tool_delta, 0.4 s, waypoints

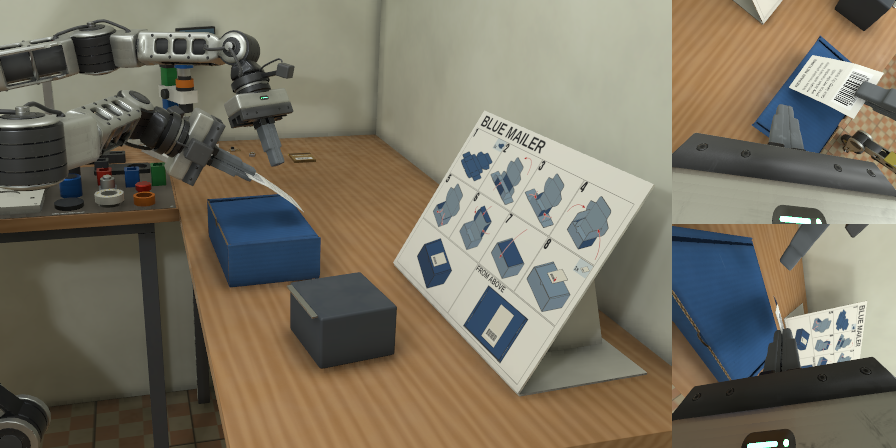R -141 364 1212, 82 50 26, 48 -86 15, 0. L -99 370 1319, 34 86 -37, -74 0 -68, 0. Base. Camera 527, 1 35 94, 100 -2 0

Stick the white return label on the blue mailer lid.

R502466510500498501500 L518512513499500501501 B500500500
